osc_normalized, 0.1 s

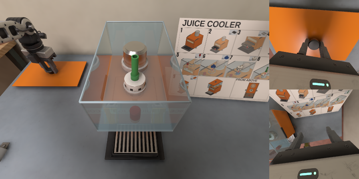R 369 -340 346, 16 0 -99, -1 -100 0, 80. L 574 412 33, 0 0 -100, -17 -98 0, 36. Base. Head 0 51. Camera 117 0 444, 63 0 -78, 0 -100 0

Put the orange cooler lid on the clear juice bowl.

[0.000, 0.000, 0.000, 0.000, 0.000, 0.000, -0.45, -0.026, -0.018, 0.128, 0.003, 0.003, -0.083, 0.58, 0.000, 0.000, 0.000, 0.000, 0.000]
